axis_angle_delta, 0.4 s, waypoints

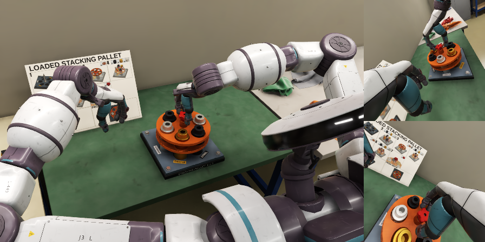R 680 64 181, 1 0 -100, 99 -10 1, 47, tips 22 16 153, 34 84 156, 9 83 156. L 691 331 193, 0 -1 -100, -57 82 -1, 47, tips 22 -25 153, 34 -91 154, 9 -92 155. Base. Camera -185 485 921, 70 -34 -63, -37 -92 8

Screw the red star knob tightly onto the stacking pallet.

right position: -0.3 0.1 -0.1; rotation: 0.01 0.01 -1.00 30.1; gripper: 2.1; thumb: 0.2 3.5 -0.8; index: -0.3 -1.6 -0.6; middle: -0.1 -1.3 -0.7
left position: -0.1 0.0 0.1; gripper: 4.7; thumb: 0.0 0.1 0.0; index: 0.0 0.0 0.0; middle: 0.0 0.0 0.0
base: 0.0 0.0 0.0
